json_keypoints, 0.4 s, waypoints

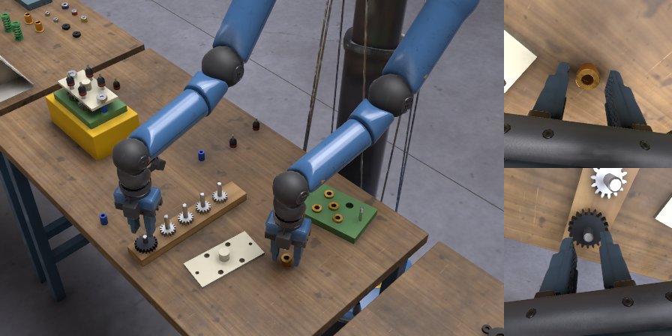R 628 -383 88, 0 0 -100, -3 100 0, 28. L 554 -55 29, 0 0 -100, 0 100 0, 42. Base. Camera 1497 181 1215, -69 -24 -68, -32 95 0
{"right": {"points": [627.7, -383.2, 207.9, 628.6, -406.9, 87.8, 627.3, -358.5, 88.0]}, "left": {"points": [554.4, -55.2, 148.9, 554.3, -23.9, 28.9, 554.2, -86.0, 28.8]}, "base": [0.0, 0.0, 0.000]}

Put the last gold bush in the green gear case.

{"right": {"points": [627.8, -383.3, 207.8, 628.8, -406.9, 87.7, 627.5, -358.6, 87.9]}, "left": {"points": [554.7, -55.3, 148.5, 554.5, -44.9, 28.5, 554.5, -65.2, 28.5]}, "base": [0.0, 0.1, 0.000]}
